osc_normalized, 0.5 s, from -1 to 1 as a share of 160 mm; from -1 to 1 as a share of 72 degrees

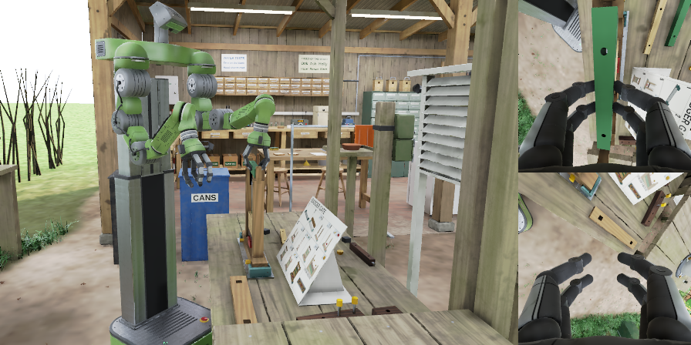R 510 -254 1078, 39 -10 -91, 90 -15 40, 36, tips 19 -26 146, 18 27 147, -18 27 147, -18 -27 147. L 505 64 1085, -12 -10 -99, 72 68 -16, 18, tips 19 18 146, 18 -16 145, -18 -15 146, -18 19 146. Base. Camera 1521 -1257 1364, -59 79 -18, 80 60 1

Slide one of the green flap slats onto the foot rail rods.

[0.000, 0.000, 0.000, 0.000, 0.000, 0.000, 0.43, 0.000, 0.000, 0.000, 0.000, 0.000, 0.000, 0.000, 0.000, 0.000, 0.000, 0.000, 0.000, -0.005, 0.000, -0.163, 0.000, 0.000, 0.000, 0.95, 0.000, 0.000, 0.000, 0.000, 0.000, 0.000, 0.000, 0.000, 0.000, 0.000, 0.000, 0.000, 0.000, 0.000, 0.000]
